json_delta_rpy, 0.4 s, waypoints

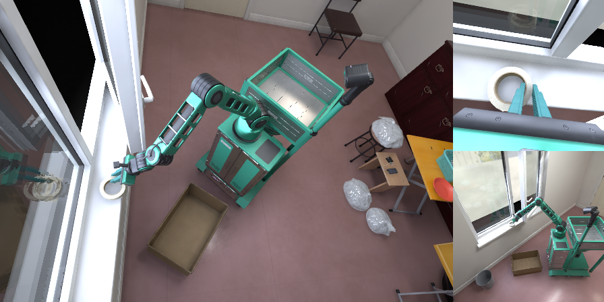R 965 -348 774, 36 -43 -83, -73 -68 4, 20. Camera 1143 137 1988, -50 -14 -86, -62 75 24

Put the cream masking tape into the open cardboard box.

{"arm": {"position": {"x": -14.1, "y": 85.5, "z": 35.1}, "rotation": {"roll": -5.2, "pitch": 3.4, "yaw": 18.7}, "grip": 0.00}}
